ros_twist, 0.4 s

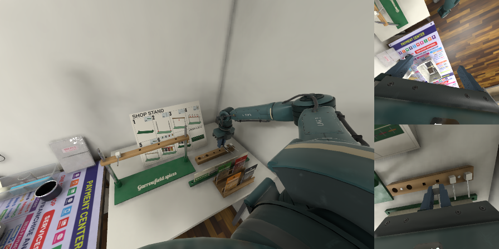R 421 -513 82, 0 0 -100, -17 -99 0, 15. L 336 318 553, 0 1 -100, -68 73 1, 110. Base. Head -35 35. Camera 101 -50 604, 67 -46 -58, -57 -82 0

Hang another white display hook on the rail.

right_twist: {linear: {x: -0.004, y: 0.138, z: 0.173}, angular: {x: 0.00, y: 0.00, z: 0.00}}
right_gripper: {position: 0.000}
left_twist: {linear: {x: 0.000, y: 0.000, z: 0.000}, angular: {x: 0.00, y: 0.00, z: 0.00}}
left_gripper: {position: 0.110}
cmd_vel: {linear: {x: 0.000, y: 0.000}, angular: {z: 0.000}}
head: {pan: 0.00, tilt: 0.00}
